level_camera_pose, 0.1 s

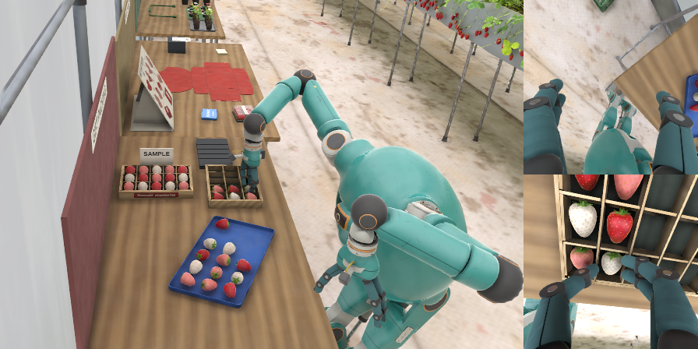R 39 976 1631, 0 100 1, -34 0 94, 31, tips 0 -26 146, 12 23 147, -12 23 147. L 257 802 876, 0 100 0, -82 0 57, 126, tips 0 75 145, 12 -74 147, -12 -74 147. Camera 1027, 4 50 87, 100 -8 0
R510744658500600501466500594031t500500500i500500500m500500500 L564700469500600500418500557126t500500500i500500500m500500500

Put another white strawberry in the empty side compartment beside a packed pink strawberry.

R510744658500600501466500594034t500498500i500503500m500503500
